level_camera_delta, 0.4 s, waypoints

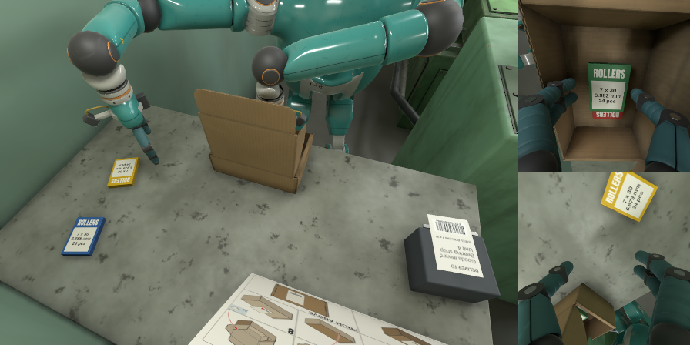R -298 459 423, -1 100 1, -50 -1 87, 89, tips 0 -54 145, 12 53 147, -12 52 147. L 6 518 449, -1 100 -1, -36 -1 -93, 78, tips 0 48 145, 12 -47 147, -12 -47 147. Base. Camera 1378, -4 81 58, 100 5 0

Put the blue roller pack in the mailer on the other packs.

R500500501500500500501t500499500i500501500m500500500 L573444520500500500509t500506500i500494500m500494500 B500500500
